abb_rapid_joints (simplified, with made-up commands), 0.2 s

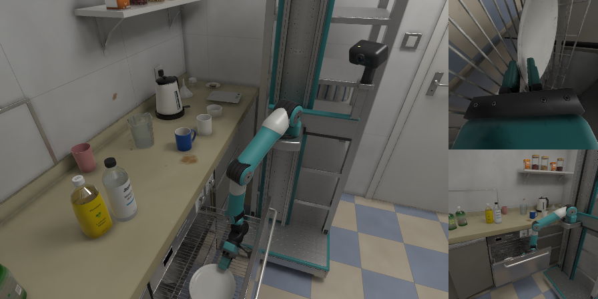R joints 27 112 70 -26 -57 -121, 699 -249 483, 83 -15 -53, 52 -10 85, 17. Torso joints 653. Camera 1341 -26 1590, -78 -26 -57, -32 95 0
MoveAbsJ [26.7,112.2,70.3,-25.8,-56.9,-120.7], v10, fine, tool0;
g_MoveTo 17.2;
Set_torso [652.9];

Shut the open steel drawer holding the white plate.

MoveAbsJ [27.8,111.3,73.8,-28.7,-58.5,-124.4], v80, fine, tool0;
